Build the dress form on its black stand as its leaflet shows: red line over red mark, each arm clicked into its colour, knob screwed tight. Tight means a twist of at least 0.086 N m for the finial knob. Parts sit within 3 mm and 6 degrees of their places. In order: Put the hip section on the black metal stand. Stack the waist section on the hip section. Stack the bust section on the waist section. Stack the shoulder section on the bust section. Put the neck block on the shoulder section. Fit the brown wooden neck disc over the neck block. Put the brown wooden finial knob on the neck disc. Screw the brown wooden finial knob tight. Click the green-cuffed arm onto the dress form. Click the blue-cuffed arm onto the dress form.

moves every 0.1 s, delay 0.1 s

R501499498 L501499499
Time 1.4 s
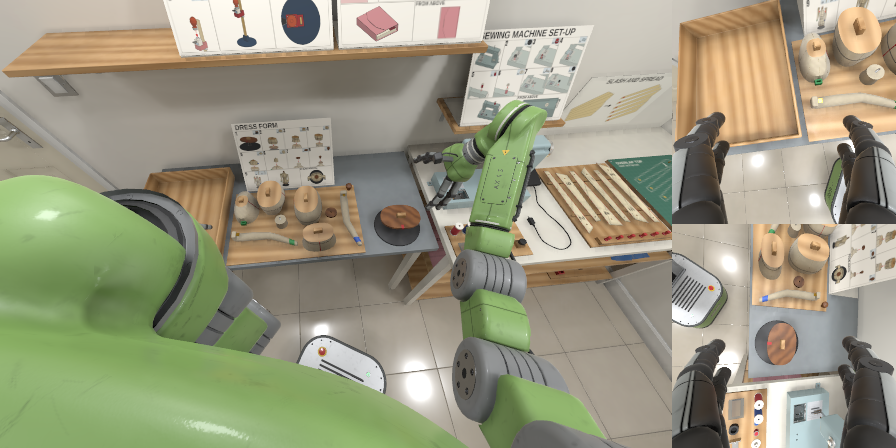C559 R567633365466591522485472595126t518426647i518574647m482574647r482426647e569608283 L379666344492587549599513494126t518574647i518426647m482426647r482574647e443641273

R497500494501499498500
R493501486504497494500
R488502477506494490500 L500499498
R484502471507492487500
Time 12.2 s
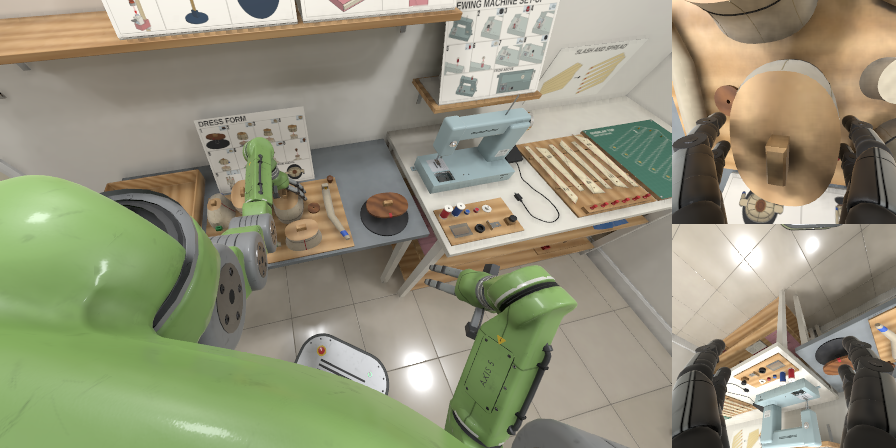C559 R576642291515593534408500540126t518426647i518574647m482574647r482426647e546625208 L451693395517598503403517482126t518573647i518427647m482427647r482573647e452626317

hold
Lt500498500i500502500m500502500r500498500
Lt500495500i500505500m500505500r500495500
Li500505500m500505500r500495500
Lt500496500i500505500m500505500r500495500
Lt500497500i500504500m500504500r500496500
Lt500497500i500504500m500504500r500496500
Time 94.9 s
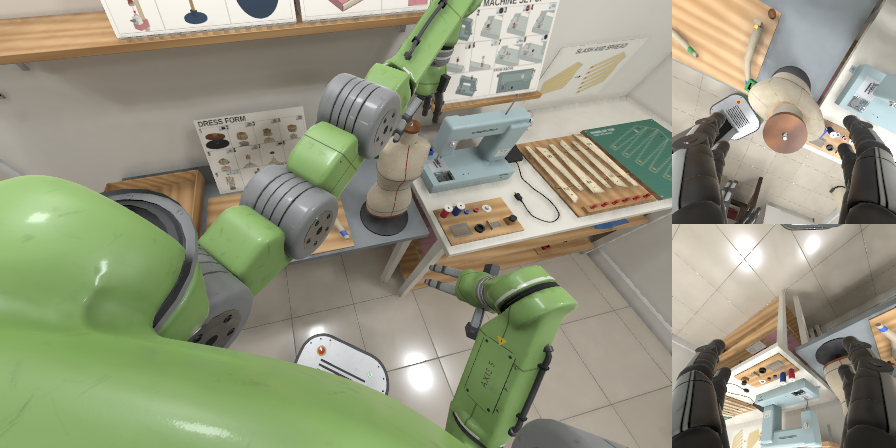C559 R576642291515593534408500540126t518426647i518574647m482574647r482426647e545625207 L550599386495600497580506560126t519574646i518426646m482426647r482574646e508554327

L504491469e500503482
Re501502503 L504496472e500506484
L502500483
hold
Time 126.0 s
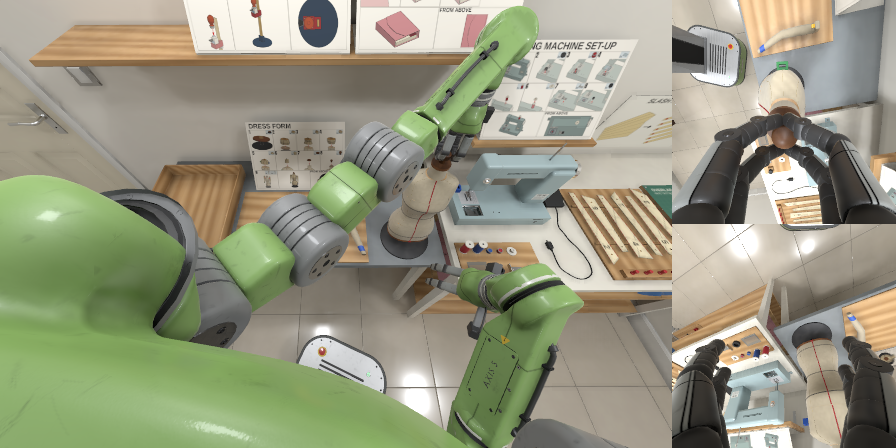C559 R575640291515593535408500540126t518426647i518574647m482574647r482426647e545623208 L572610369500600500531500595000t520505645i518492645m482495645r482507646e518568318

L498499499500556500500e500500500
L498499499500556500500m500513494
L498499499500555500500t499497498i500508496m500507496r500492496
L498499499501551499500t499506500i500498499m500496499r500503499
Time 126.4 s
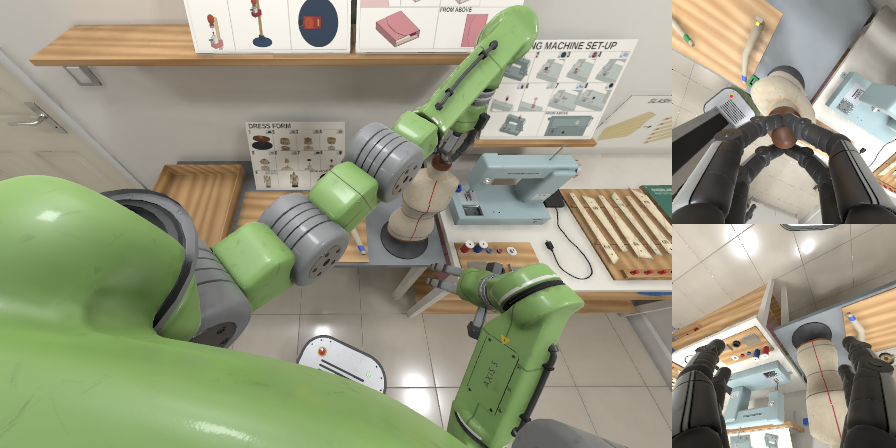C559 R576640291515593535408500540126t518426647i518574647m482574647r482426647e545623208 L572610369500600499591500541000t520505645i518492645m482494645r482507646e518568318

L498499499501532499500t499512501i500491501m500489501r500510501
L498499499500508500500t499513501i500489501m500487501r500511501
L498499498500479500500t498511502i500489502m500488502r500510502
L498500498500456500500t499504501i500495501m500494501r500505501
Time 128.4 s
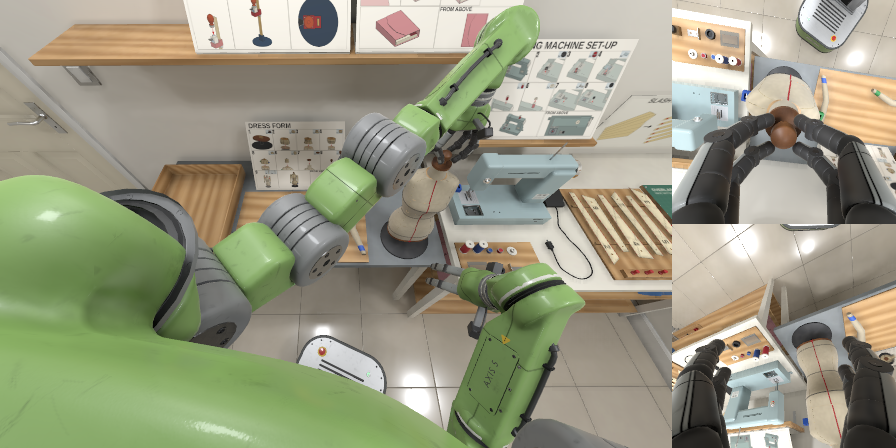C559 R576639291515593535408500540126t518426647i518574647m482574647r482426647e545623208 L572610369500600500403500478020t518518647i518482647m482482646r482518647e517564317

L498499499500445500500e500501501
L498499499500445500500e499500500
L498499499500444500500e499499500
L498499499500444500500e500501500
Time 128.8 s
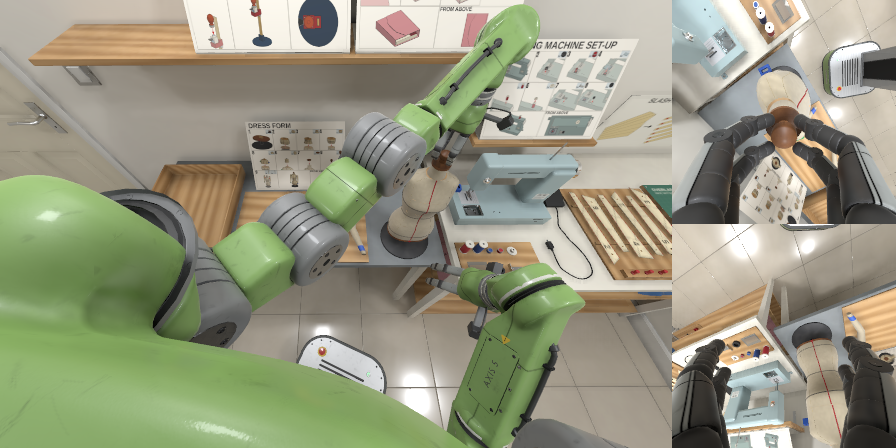C559 R575639291515593535408500540126t518426647i518574647m482574647r482426647e545623208 L572610369500600500451499413020t518518647i518482647m482482646r482518647e518564317

L498499499500445500500e500501500
L498499499500445500500t500496500i500503500m500503500r500497500e500500500
L498499499501445500500t500494500i500505500m500505500r500495500e500499500
L499500498501445500500t500494500i500505500e500500500
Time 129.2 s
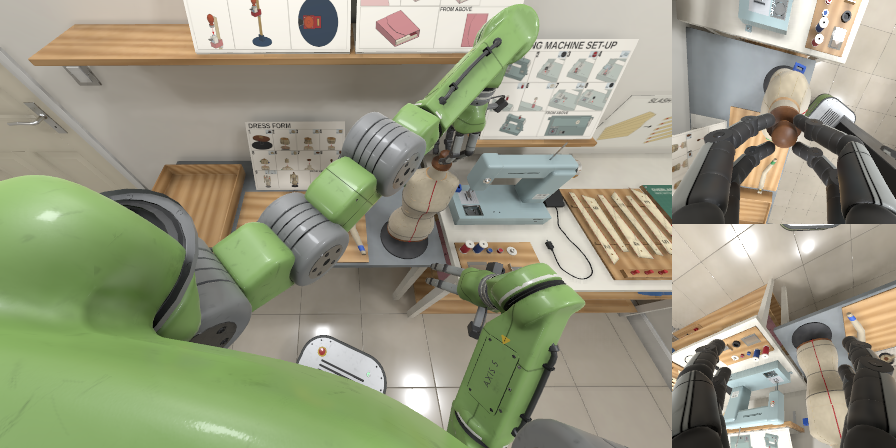C559 R575639291515593535408500540126t518426647i518574647m482574647r482426647e545623208 L572609369500600499531500405017t518516647i518483647m482483647r482517647e517564317

L499499498500445500500t500494500i500505500m500505500r500495500e500498500
L498499499500449500500t500494500i500505500m500505500r500495500e500499501
L498499499500468500500t500494500i500505500m500505500r500495500
L498500499500488500500t500500499i500505500m500500499r500495500
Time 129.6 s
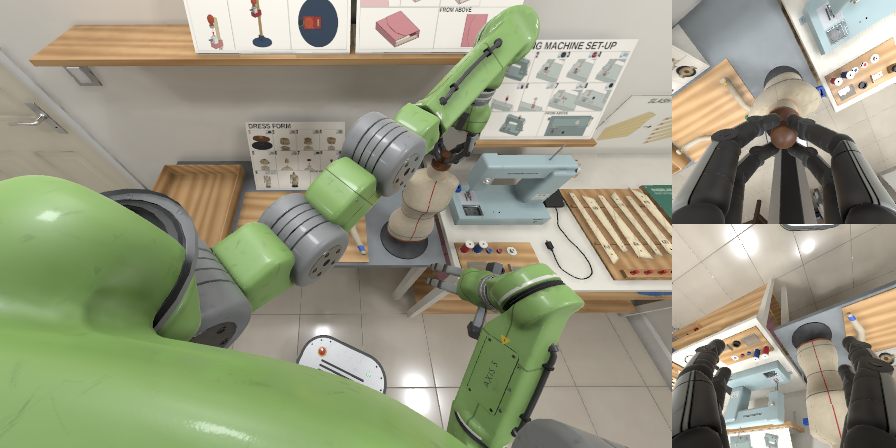C559 R575640291515593535408500540126t518426647i518574647m482574647r482426647e545623208 L572610369500600500588500452005t518510647i518489647m482488647r482512647e517563317

Li500506500m500499500r500500499
Li500506499r500501499
L498500498500504500500t500493498i500505497m500507498r500494497
L498500498500523500500t500488496i500509495m500513495r500487495
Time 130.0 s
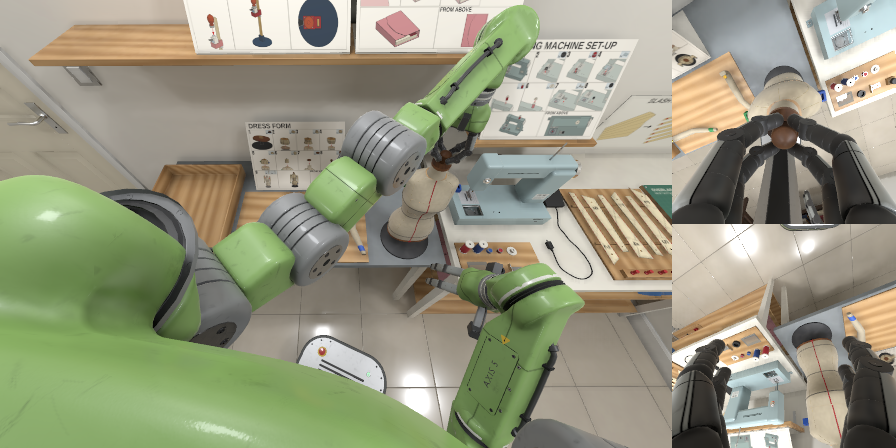C559 R575640291515593535408500540126t518426647i518574647m482574647r482426647e545623208 L572610369500600500590500456003t518511647i518492647m482487647r482512647e517563317

L498499499500544499500m500513495r500485495
L498499499500554499500i500511495m500512495e502512503
Re500498500 L498499499500555500500t499491496i500513494m500512495r500487495
L498499499500555500500t499491496i500515493m500513494r500486494e502504502
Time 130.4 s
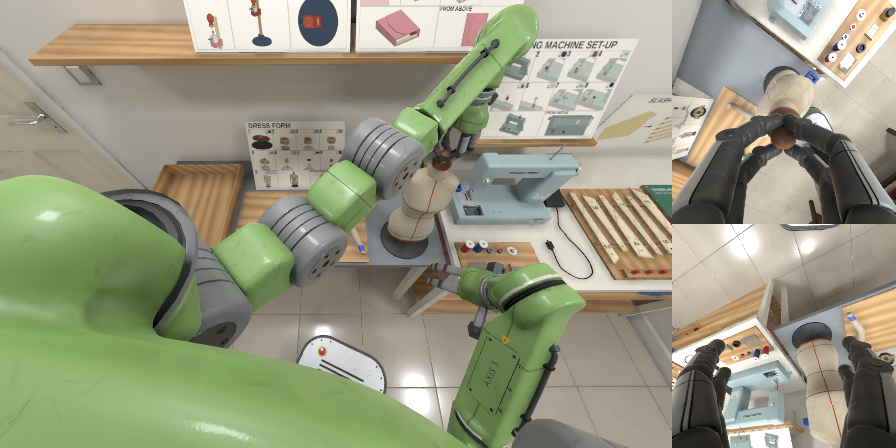C559 R575639291515593535408500540126t518426647i518574647m482574647r482426647e545622208 L572609369500600500546500411000t519506646i518492646m482491646r482508646e518566317

L498499499500555500500t499490495m500514493r500486493
L498499499500555500500e500500500
L498499499500555500500e500498500
L498499499500555499500t499491496m500513494e499499500
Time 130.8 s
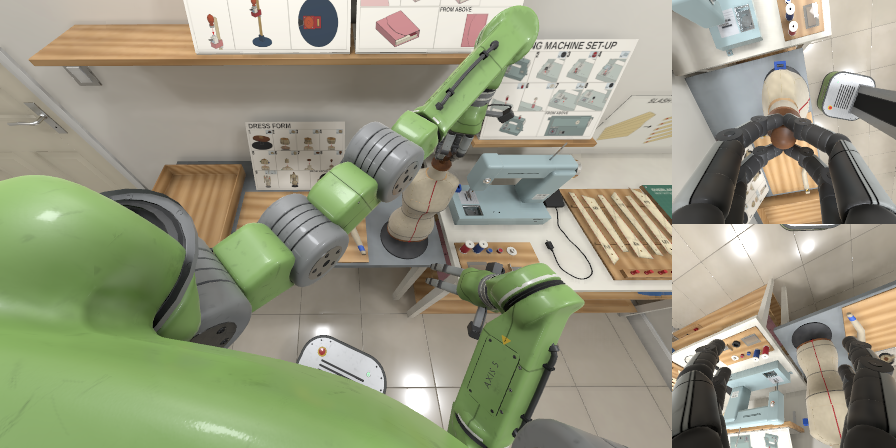C559 R575640291515593535408500540126t518426647i518574647m482574647r482426647e545622207 L572610369500600500466500406000t519505645i518492646m482492645r482507646e518568318

L498499499500555499500
Re500501501 L498499499500555500500e500499501
L498499499500556500500e500497500
L498499499500556500500e500499500
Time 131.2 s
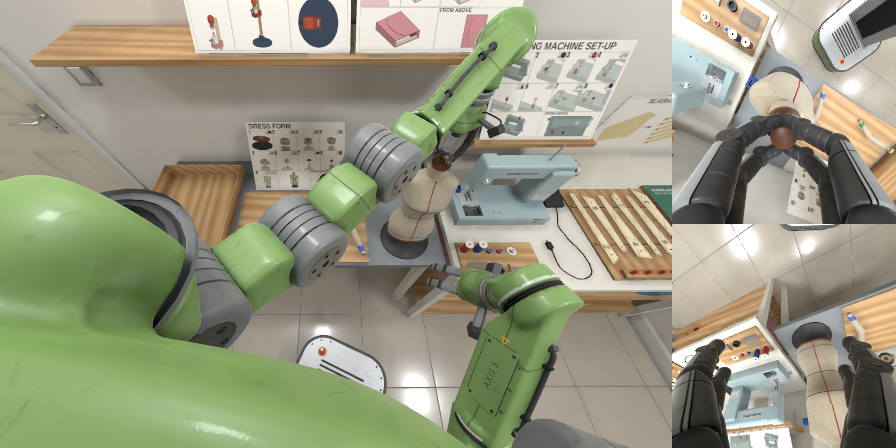C559 R576640291515593535408500540126t518426647i518574647m482574647r482426647e545623207 L572610369500600500408500462000t519504645i518492646m482492645r482507646e518569318

L498499499500555500500e500499500
L498499499500555500500
Re500501501 L499499499500555500500e500500500
L498499499500555500500e500498500
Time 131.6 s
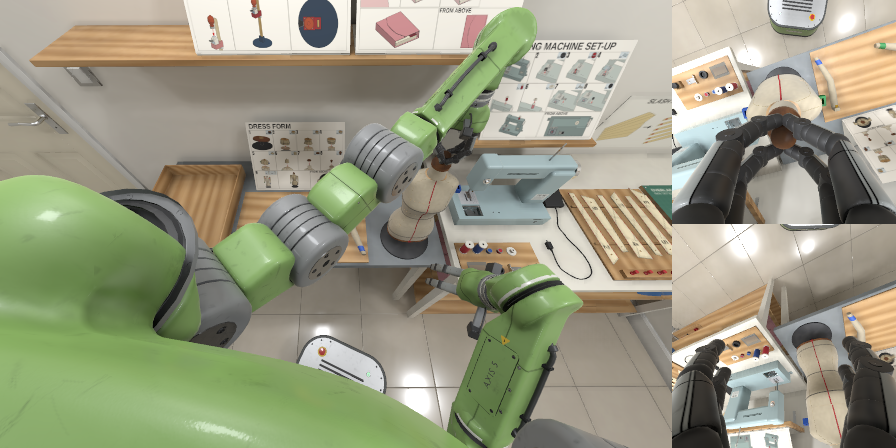C559 R575640291515593535408500540126t518426647i518574647m482574647r482426647e545623207 L572610369500600500409500542000t519504645i518492646m482492645r482507646e518569318

L498499498500555500500e500500500
L498499498500555499500e500502500
L498499499500555499500e500500500
L498499499500555500500e500499500
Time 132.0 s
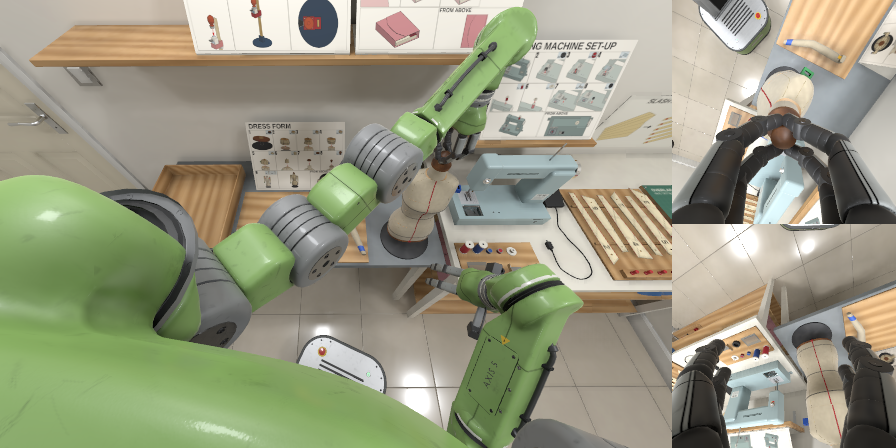C559 R575640291515593535408500540126t518426647i518574647m482574647r482426647e545623207 L572610369500600499470501595000t519504645i518492646m482492645r482507646e518569318

L498499498501556500500e501500500
L498499498500556500500
Re500501501 L498499499500555500500e500499501
Re500502501 L498499499500555499500e499497500
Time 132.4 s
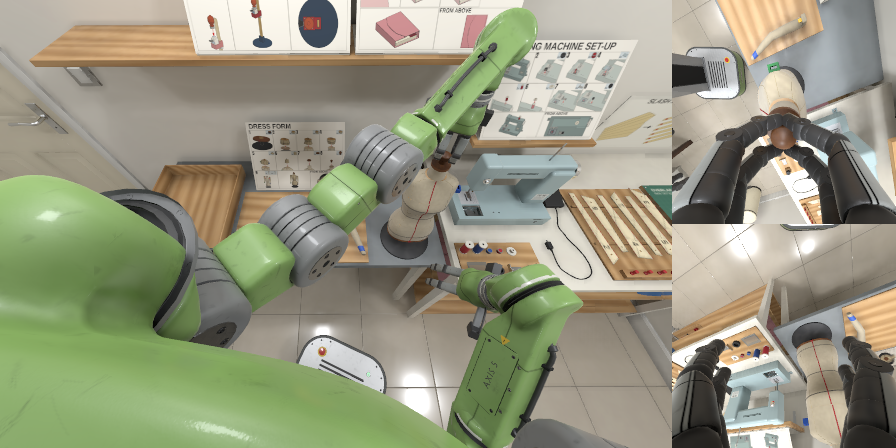C559 R575640291515593535408500540126t518426647i518574647m482574647r482426647e545623207 L572610369500600500550501587000t519504645i518492646m482492645r482507646e518569318

L498499499500555499500
L498499499500555500500t499497497i500509495m500508496r500492496
L498499499500551500500t499506500i500499498m500498499r500503499
L498499499500533500500t499512501i500491500m500491501r500510501
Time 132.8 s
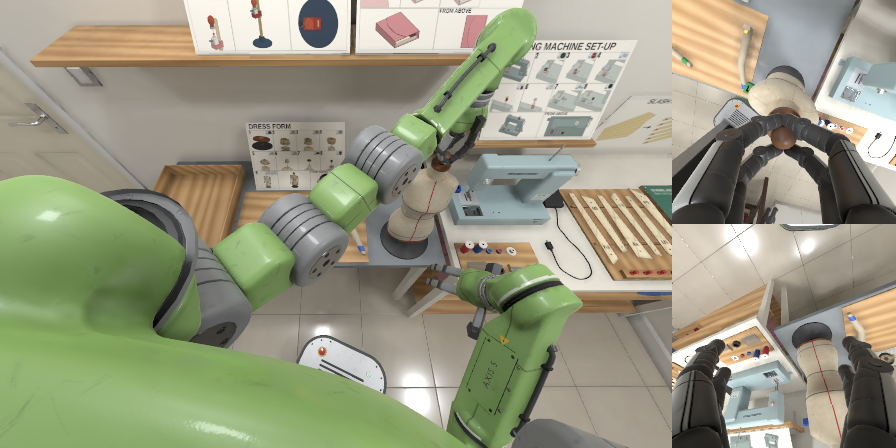C559 R575640291515593535408500540126t518426647i518574647m482574647r482426647e545623207 L572611369500600499597500523000t519505645i518492646m482492645r482508646e518570318

L498499499500508499500t499513502i500489501m500489502r500510501
L498499498500479499500t499511501i500489501m500489502r500510501
L498500498500456500500t500505501i500495501m500495501r500505501
L498499499500446501500t500501500i500499500m500499500r500501500
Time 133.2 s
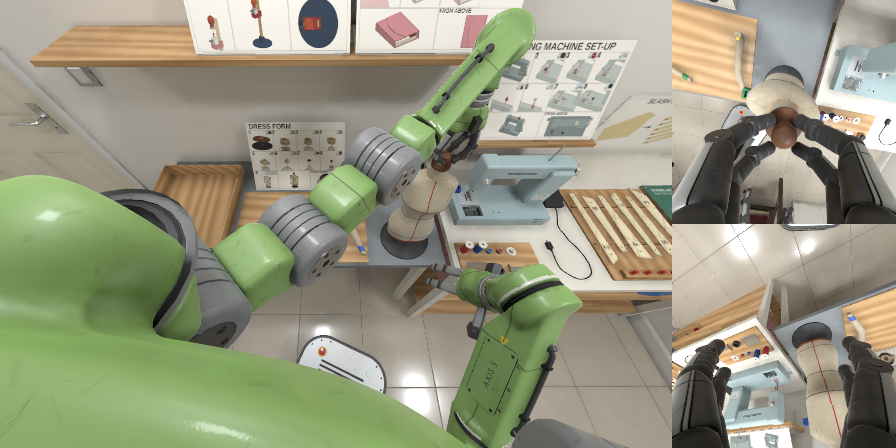C559 R575640291515593535408500540126t518426647i518574647m482574647r482426647e545623207 L572611369500600499596500526021t518519647i518482646m482482647r482518646e518571318

L498499499500445500500t500498500
L499499499501445500500
Re500501501 L498499499500445500500m500501500e499491499
L498499499500445500500e500497500
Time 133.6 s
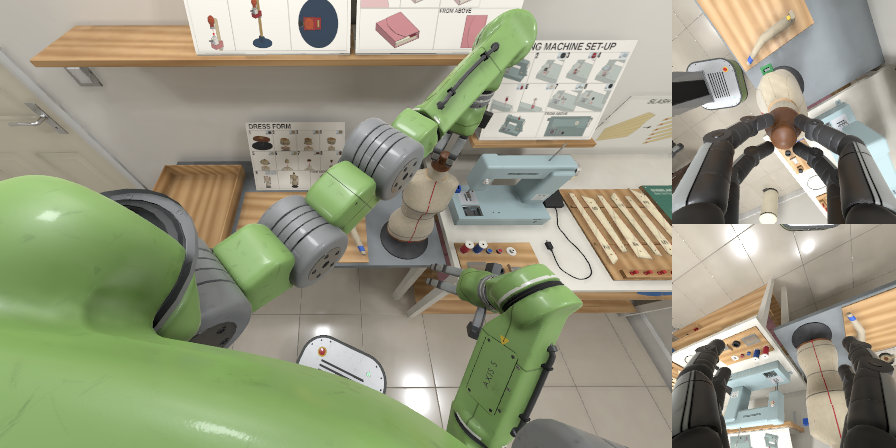C559 R575640291515593535408500540126t518426647i518574647m482574647r482426647e545623208 L572611369500600500546500589020t518518647i518481646m482481647r482518647e517566317

L498499499500445500500e501501501
L498500498500445500500e501501501
L498499499500445500500e501500501
L498499499500445500500e501499501
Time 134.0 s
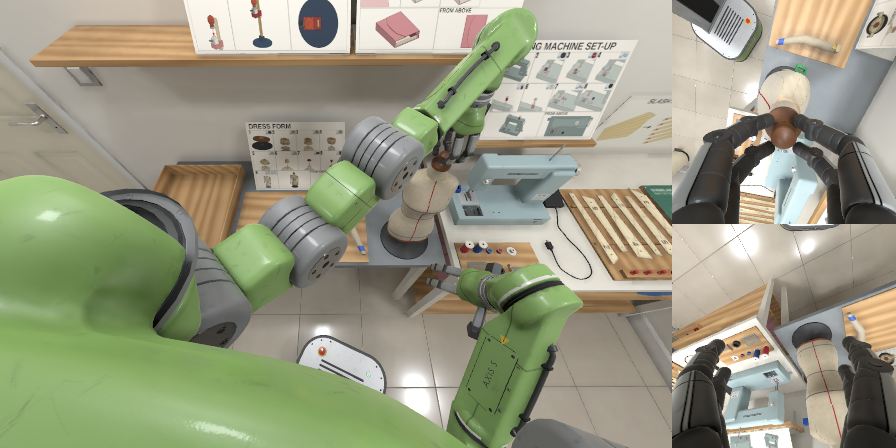C559 R576640291515593535408500540126t518426647i518574647m482574647r482426647e545623208 L572610369500600500465500594020t518518647i518482646m482482647r482518646e517565317

L499499499500445500500e501499501
L499499498500445500500e501500501
L498499499500445500500e500500501
L498499499500445500500e500499501
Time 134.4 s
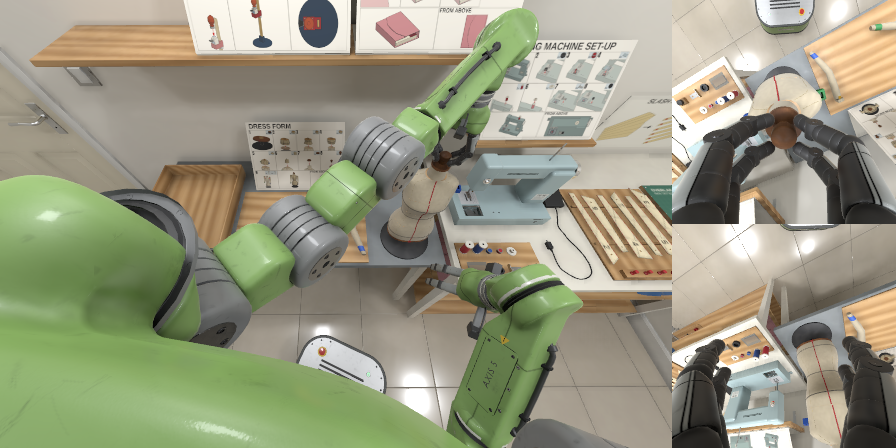C559 R575640291515593535408500540126t518426647i518574647m482574647r482426647e545623208 L572610369500600500408500538020t518518647i518482646m482482647r482518646e518565317

L498499499500445500500e500498501
L498499499500445499500e500500501
L498499499500445499500e499501501
L498499499500445500500e500499501
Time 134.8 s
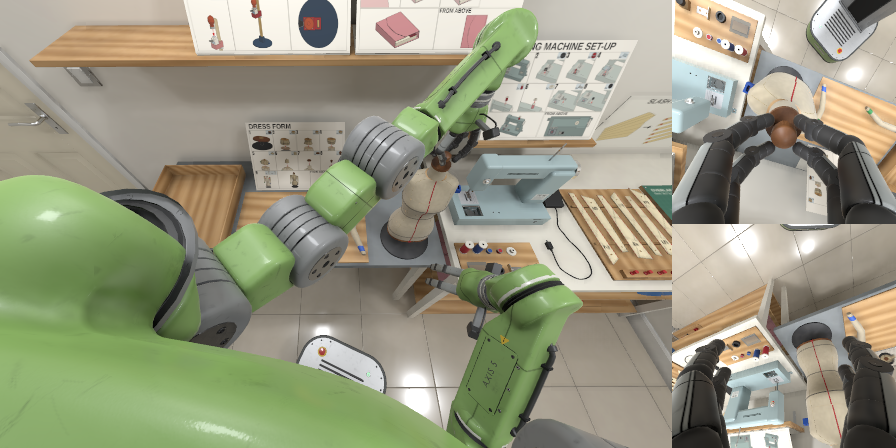C559 R575640291515593535408500540126t518426647i518574647m482574647r482426647e545623208 L572610369500600500409500458020t518518647i518482646m482482647r482518646e517565317

Re500501501 L498499499500445500500e500498501
L498500499500445500500e500501501
L498500499500445500500e500502501
L499499499500444500500e500500501
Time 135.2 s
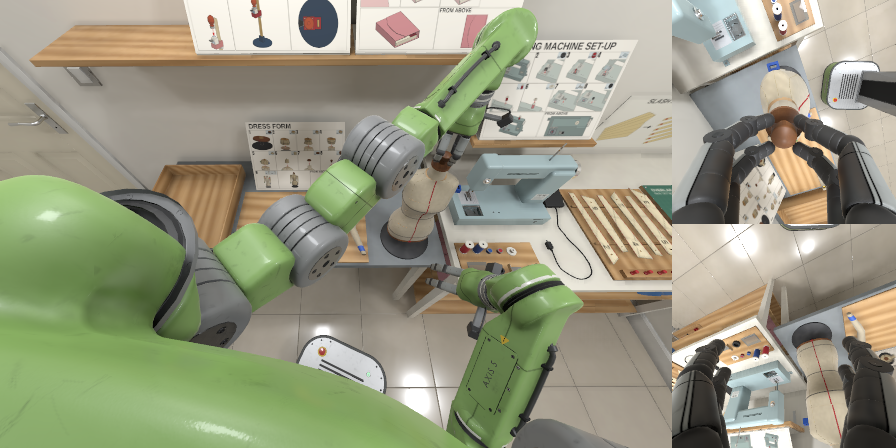C559 R576640291515593535408500540126t518426647i518574647m482574647r482426647e545623208 L572610369500600500469500405020t518518647i518482646m482482647r482518646e517565317

L499498499500445500500t500497500i500502500m500503500r500497500e500499500
L498499498500445500500t500495500i500505500m500505500r500495500e500500500
L498499498500445500500t500495500m500505500e500501500
L498499499500445500500t500495500i500505500m500505500r500495500
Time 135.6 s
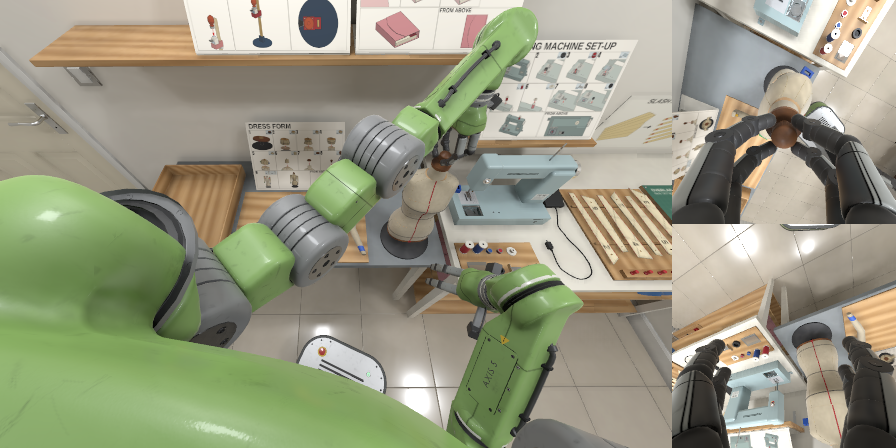C559 R575640291515593535408500540126t518426647i518574647m482574647r482426647e545623208 L572610369500600500550500413014t518514647i518484646m482485647r482515647e517565317

L498499499500449500500t500495500i500505500m500505500r500495500e499495500
L498499499501468500500t500495500i500505500m500505500r500495500
L498500499500488500500t500500499i500505500m500506500r500495500
L498500499500498500500i500499500m500501500r500495500
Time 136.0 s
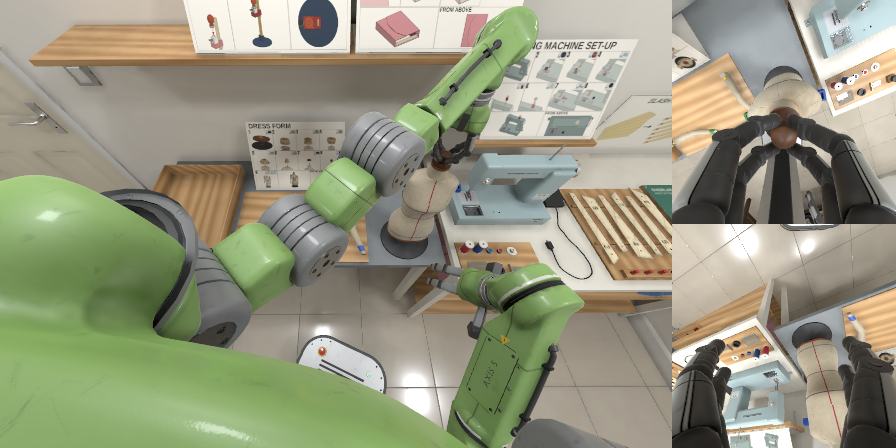C559 R575640291515593535408500540126t518426647i518574647m482574647r482426647e545623208 L572610369500600500590500456005t518510647i518489647m482489647r482511647e517563317

Lt500501499r500494499
Lt500497499i500504498m500505498r500496498
Lt500493498i500511496m500512495r500492496
L498499499500504500500t500489496i500517493m500517492r500487493
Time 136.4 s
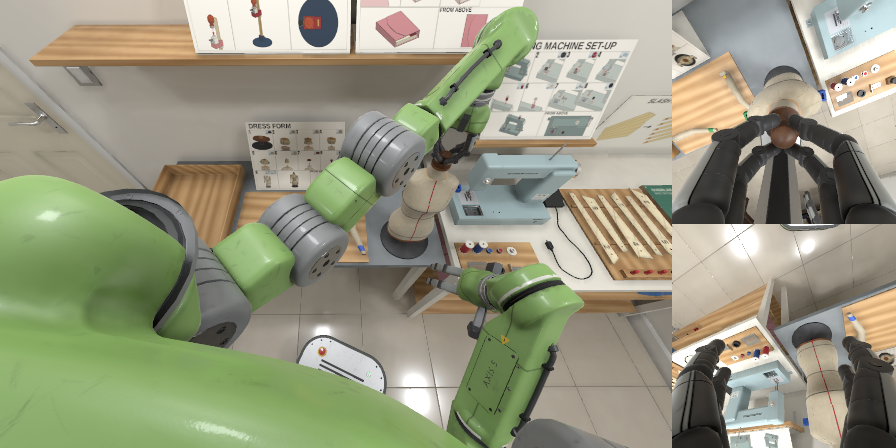C559 R576640291515593535408500540126t518426647i518574647m482574647r482426647e545623208 L572610369500600500590500456006t519511646i518489646m482490647r482509647e517563317

L498499499500523500500t500489495i500517492m500517492r500485492
L499499499500543500500t500493497i500510495m500510495r500490495
L499499499500553499500i500510495m500510495r500489495e503512503
Re500497499 L498499499500555499500t499493497i500511495m500512494r500488494
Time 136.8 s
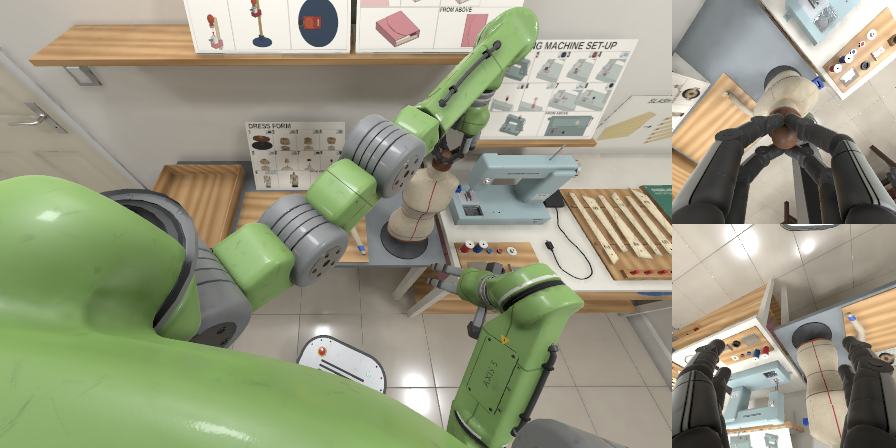C559 R576640291515593535408500540126t518426647i518574647m482574647r482426647e545623208 L572610369500600500563500423000t520507645i518493645m482494646r482508646e518564317

L498499499500555500500t499492497i500513495m500513494r500486494
L498499498500555500500i500514494m500514493r500485493e501501501
L498499498500555500500e500498500
L498499499500555500500e500498500
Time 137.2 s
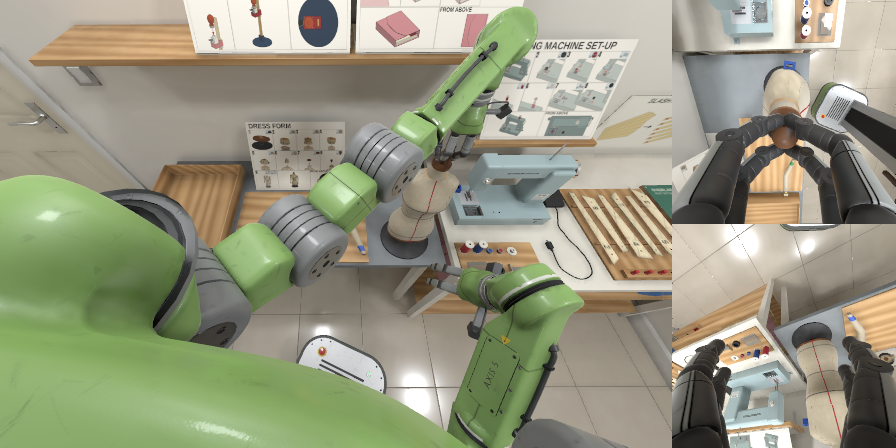C559 R575640291515593534408500540126t518426647i518574647m482574647r482426647e545622207 L572610369500600500486500401000t520506645i518493646m482495646r482507646e518568317

L498499499500556500500t499492496e500500501
L498499499500556500500e500500501
L498499499500555500500e500499500
L498499498500555500500e500499500
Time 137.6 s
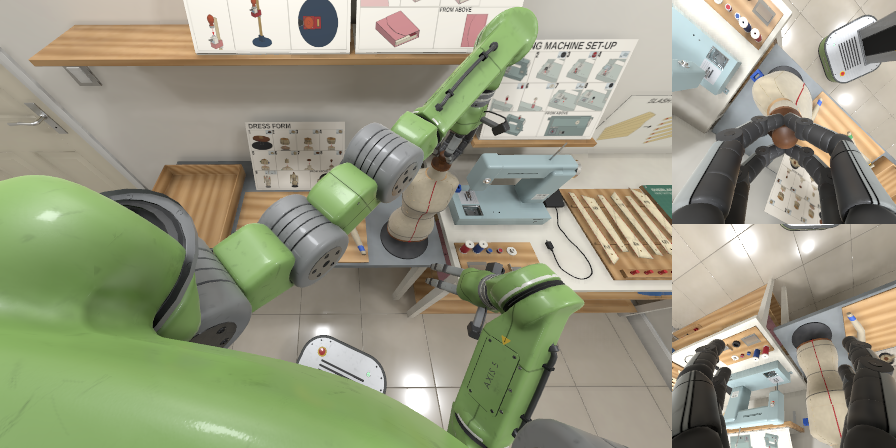C559 R575640291515593535408500540126t518426647i518574647m482574647r482426647e545622207 L572610369500600500417500444000t520506645i518493646m482495645r482507646e518568317

L498499498500555500500
Re500501501 L498499499500555500500e500499501
L498499499500555500500
Re500501501 L498499499500555500500e500498501
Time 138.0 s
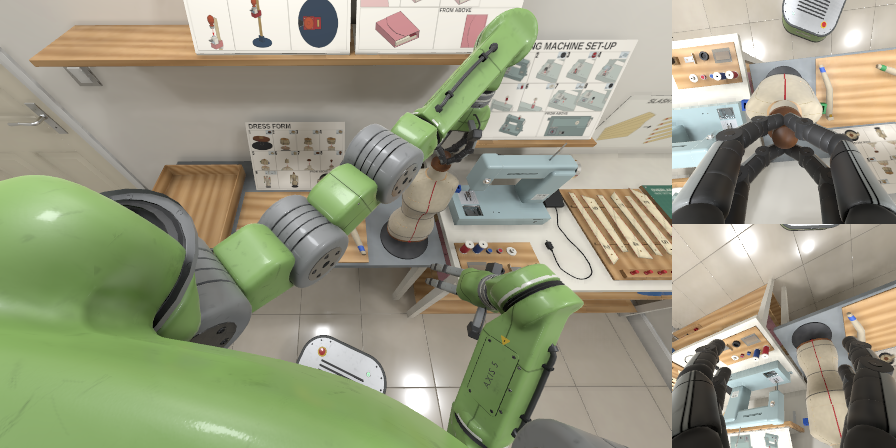C559 R575640291515593535408500540126t518426647i518574647m482574647r482426647e545623207 L572611369500600500403500523000t520506645i518493646m482495645r482507646e518569317

L498499499500555500500
L497499499500555500500
L497499499500555500500
L498499499500556500500
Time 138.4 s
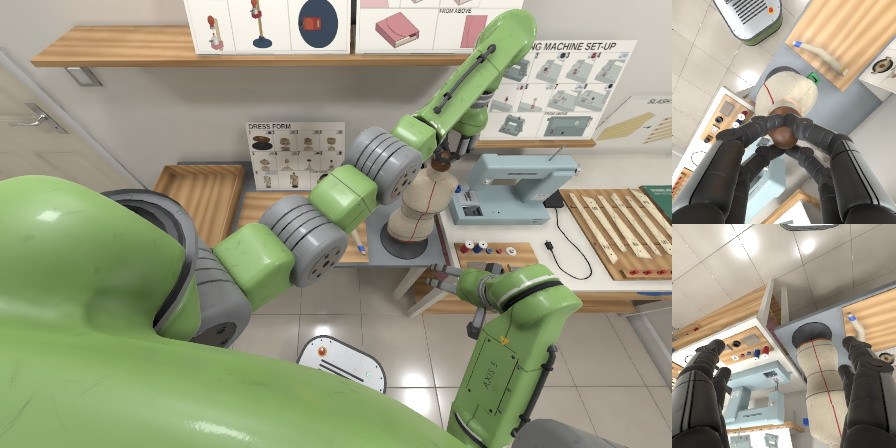C559 R575640291515593535408500540126t518426647i518574647m482574647r482426647e545623207 L572611369500600500451500587000t520506645i518493646m482495645r482507646e518570318

L498499499500555500500
L498499499500555500500
L498499499500555500500
L498499498500555499500
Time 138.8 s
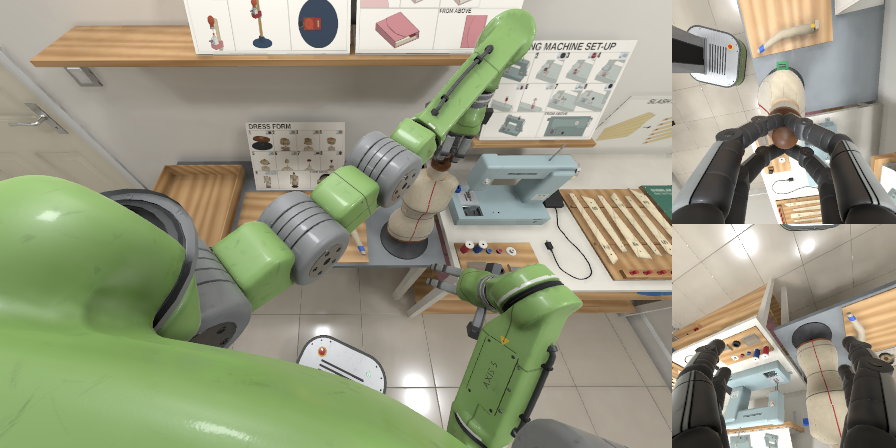C559 R575640291515593535408500540126t518426647i518574647m482574647r482426647e545623207 L572611369500600500531500595000t520506645i518493646m482495645r482507646e519573319

L498499498500555499500
L498499499500555500500t499493497
L498499499500555500500t499497498i500508496m500508496r500491496
L498499499500552500500t499506500i500498499m500496499r500502499
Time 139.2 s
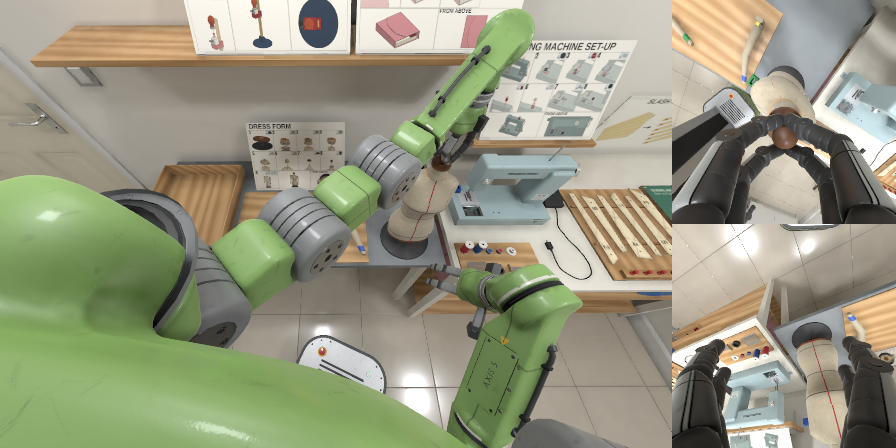C559 R576640291515593535408500540126t518426647i518574647m482574647r482426647e545623207 L572611369500600499591500542000t520506645i518493646m482495645r482508646e520575319

L498499499501532500500t499511502i500490501m500488501r500509501
L498499498501508499500t499512502i500489501m500487501r500511501
L498499498500479500500t499510502i500489501m500487502r500511501
L498499499499456500500t499504501i500494501m500494501r500505501
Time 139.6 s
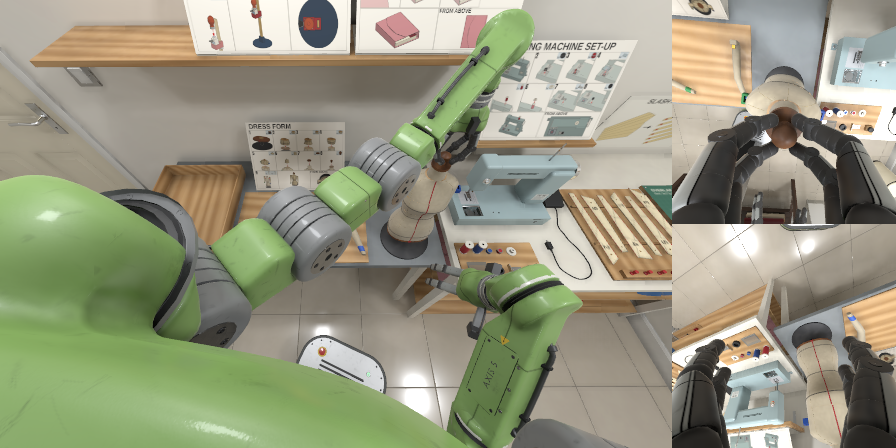C559 R575640291515593535408500540126t518426647i518574647m482574647r482426647e545623207 L572611369500600500600500510016t519517647i518484646m482484646r482516647e520576319

L498499499500446500500t499500500i500499500m500499500r500501500
L498500499500445500500
L498499498500445500500
L498499498500445500500i500501500m500501500
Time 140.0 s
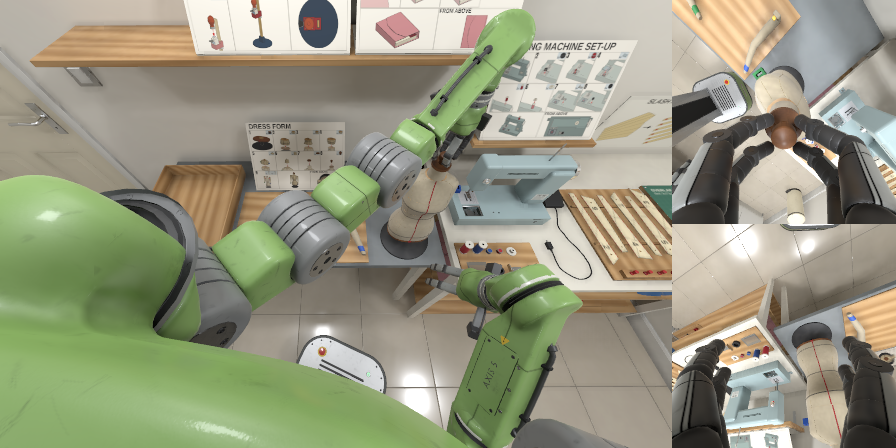C559 R575640291515593535408500540126t518426647i518574647m482574647r482426647e545623207 L572611369500600500563500578021t518519647i518481646m482481646r482519647e519574319

L498499498500445500500r500499500
L498499499500445500500
L498499499500445500500
L498499499500445500500
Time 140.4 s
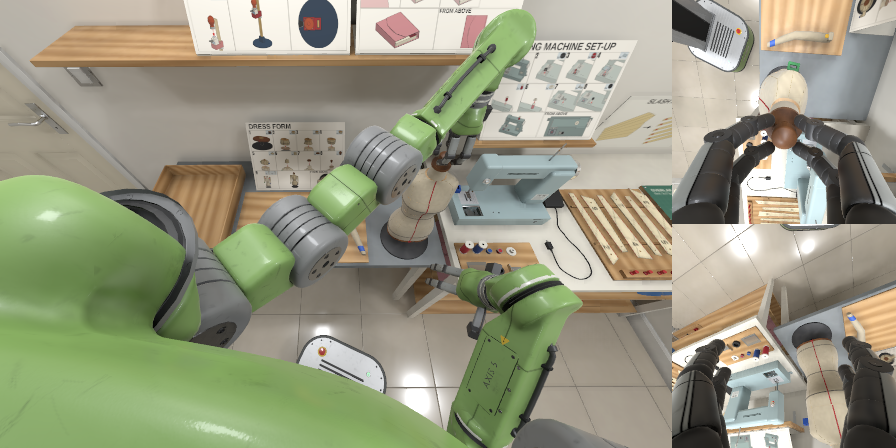C559 R575640291515593535408500540126t518426647i518574647m482574647r482426647e545623207 L572611369500600500485500599020t518518647i518482646m482482646r482518647e518570318

L498499499500445500500
L498499499500445500500e499493500
Re500501501 L498499499500446500500e500497501
L498500499500445500500e501500501
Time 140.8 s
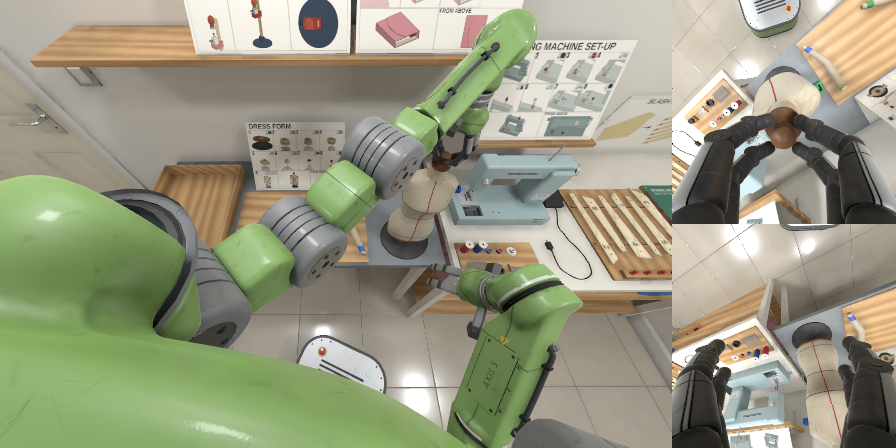C559 R576640291515593535408500540126t518426647i518574647m482574647r482426647e545623207 L572611369500600500417500556020t518518647i518482647m482482646r482518647e517565317

L498499499500445500500e501501501
L498500498500445500500e501500501
L499499499500445500500e500499501
L499499499500445500500e500500501
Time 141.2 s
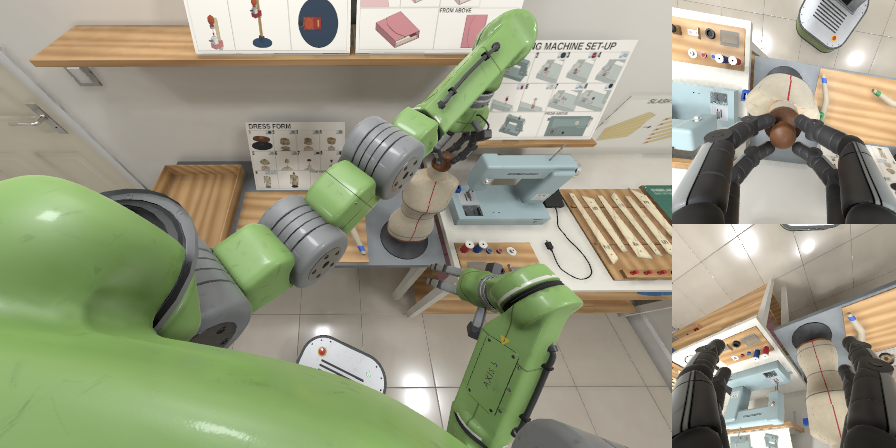C559 R575640291515593535408500540126t518426647i518574647m482574647r482426647e545623207 L572611369500600500403500477020t518518647i518482647m482482646r482518647e517565317

L498499499500445500500e500501501
L498498499500445500500e499500500
L498499499500445500500e499499500
L498499499500445500500e500500500
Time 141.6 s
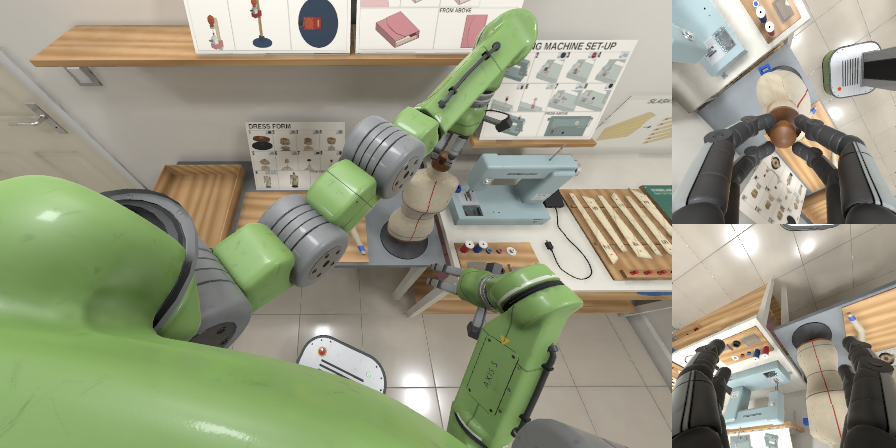C559 R575640291515593535408500540126t518426647i518574647m482574647r482426647e545623207 L572611369500600500460500408020t518518647i518482647m482482646r482518647e517565317

L498499499500445500500e500501500
L499499499500445500500t501496500i500503500m500503500r500497500e500500500
Re500501501 L499499499500445500500t501494500i500505500m500505500r500495500e500498500
L498499499501445500500r500495500e499501500
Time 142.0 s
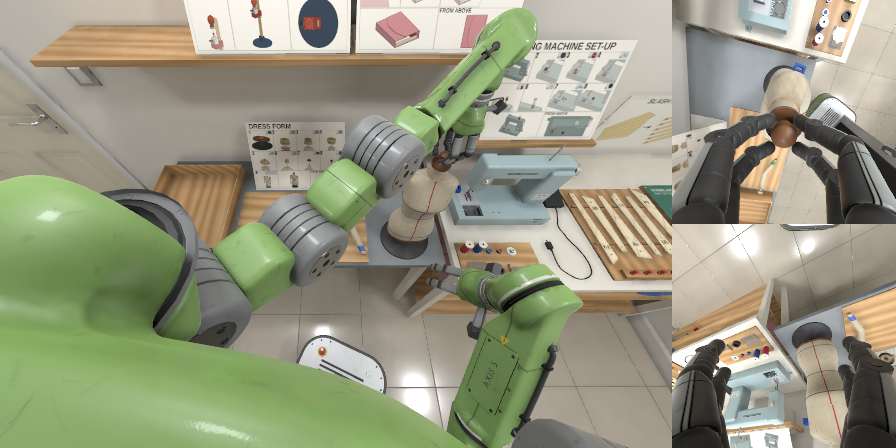C559 R575640291515593535408500540126t518426647i518574647m482574647r482426647e545623207 L572611369500600499531499405017t518517647i518483647m482483647r482517647e518565317

L498500499501445500500t500494500i500505500m500505500r500495500
L498500498500448500500t500494500i500505500m500505500r500495500e499498500
L498498498500467500500t500494500i500505500m500505500r500495500
L498499499t500500499i500505500m500501500r500494500
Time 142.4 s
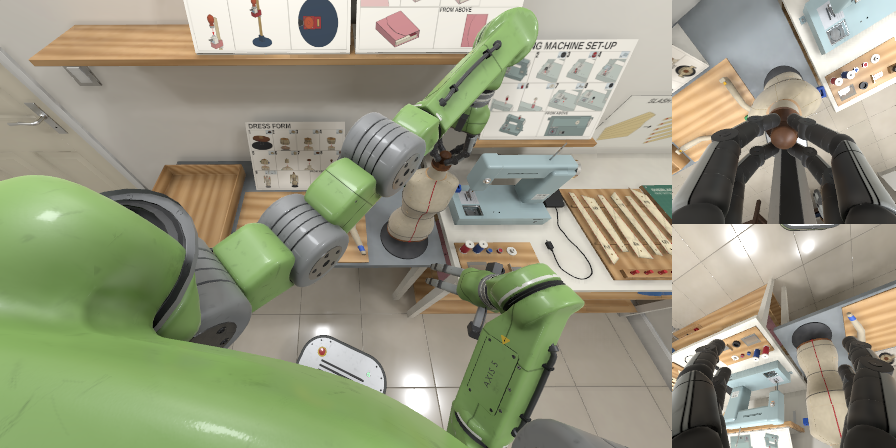C559 R575640291515593535408500540126t518426647i518574647m482574647r482426647e545623208 L572610369500600500588500453005t519510647i518489647m482488647r482511647e517563317

Li500506500m500499500r500494500
Li500506499r500494499
Lt499495499i500505497m500506498r500494497
L498500499500504500500t500490497i500511494m500513495r500488494
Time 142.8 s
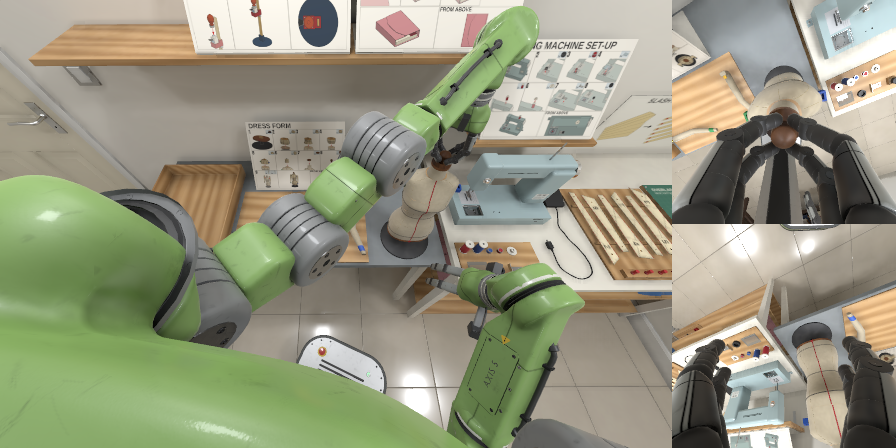C559 R575640291515593535408500540126t518426647i518574647m482574647r482426647e545623208 L572610369500600500590500456004t519511646i518491648m482488647r482509648e517563317

L498500499500523499500t500487495i500516491m500518492r500483490
L498499499500543499500i500516492r500483491e502511502
Re500498500 L498499499500553500500
L498499499500555500500r500485493
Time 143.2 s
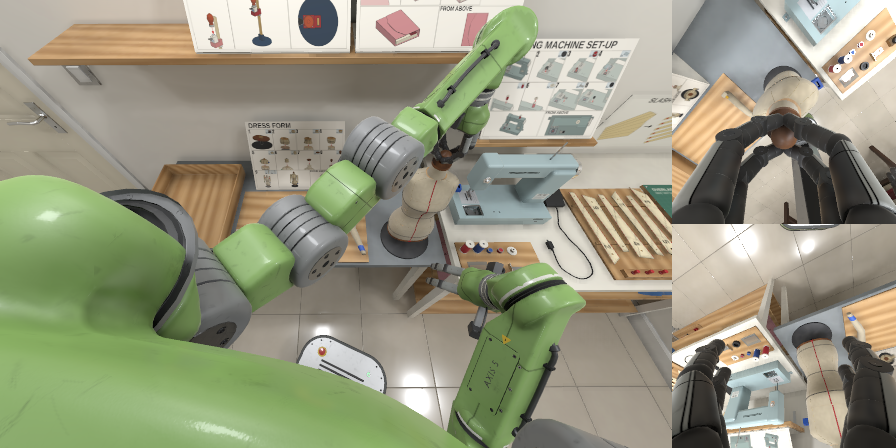C559 R576639291515593535408500540126t518426647i518574647m482574647r482426647e545622208 L572609369500600500563500422000t520505645i518492646m482493645r482507646e517565317

L498499499500555500500e501502501
L498499499500555500500
L499499498500556500500e500501501
L498499499500556499500e500499500
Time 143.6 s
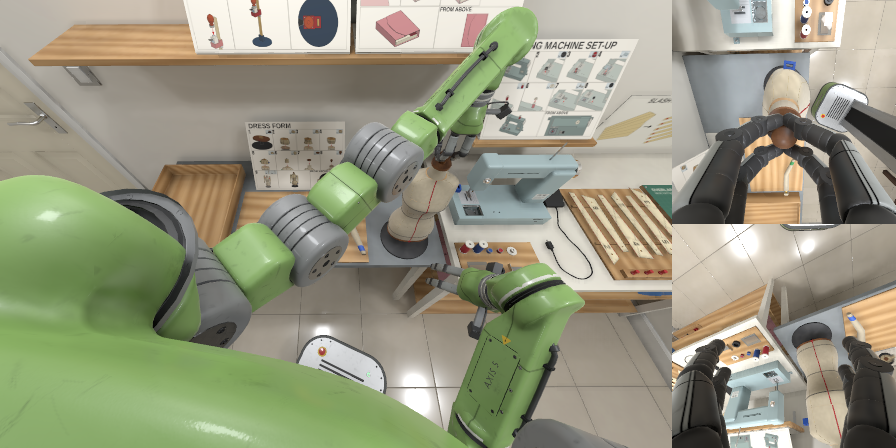C559 R575640291515593535408500540126t518426647i518574647m482574647r482426647e545622207 L572610369500600500485500401000t520505645i518492646m482493645r482507646e518568318

L498499499500555499500
L498499499500555500500e500499501
L498499498500555500500
L498499498500555500500
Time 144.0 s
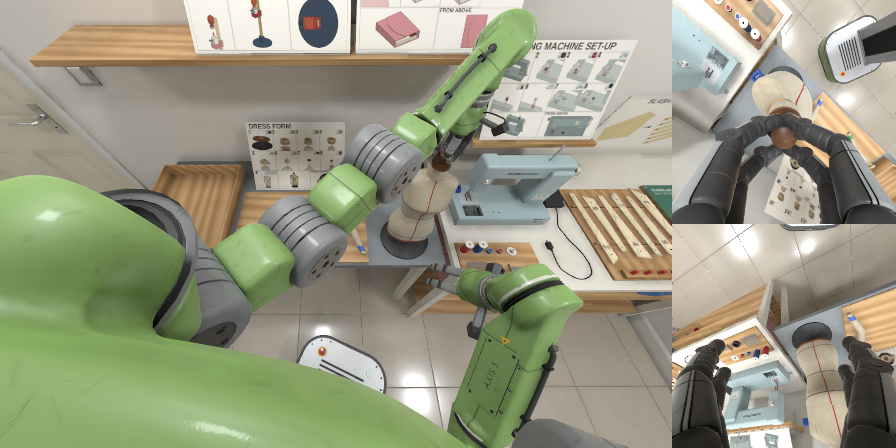C559 R575640291515593535408500540126t518426647i518574647m482574647r482426647e545623207 L572611369500600500417500444000t520505645i518492646m482493645r482507646e518569317

L498499499500555500500
L498499499500555500500
L498499499500555500500
L498499499500555500500
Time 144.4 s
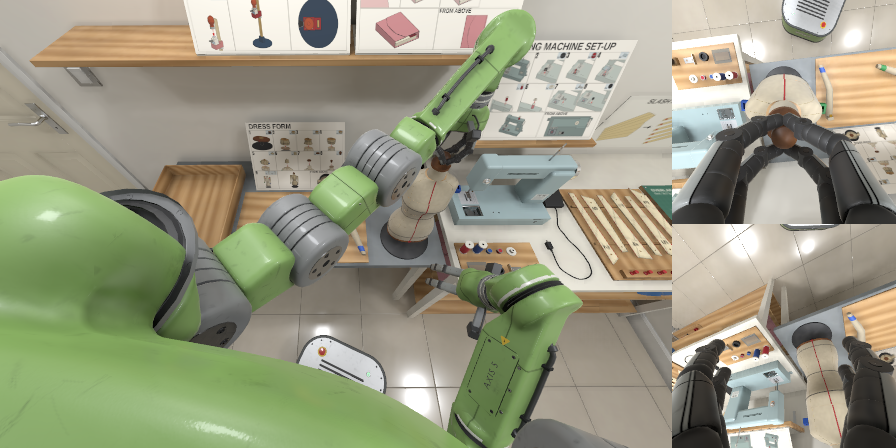C559 R575640291515593535408500540126t518426647i518574647m482574647r482426647e545623207 L572611369500600500403500523000t520505645i518492646m482493645r482507646e519572318

L498499498500556500500
L498499498500556500500
L498499499500555500500
L498499499500555500500
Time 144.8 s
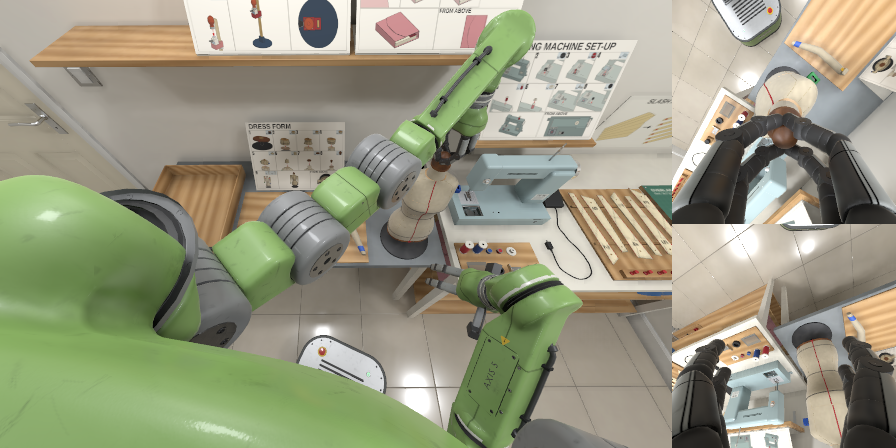C559 R575640291515593535408500540126t518426647i518574647m482574647r482426647e545623207 L572611369500600500452500587000t520504645i518492646m482495645r482507646e519574319

L498499499500556500500t498494497i500513494m500509496r500487494
L497499499500556499500t498496498i500512495m500507497r500488495
L498499499500555499500t498495498i500514494m500508496r500486494
L498500499500555500500r500485493
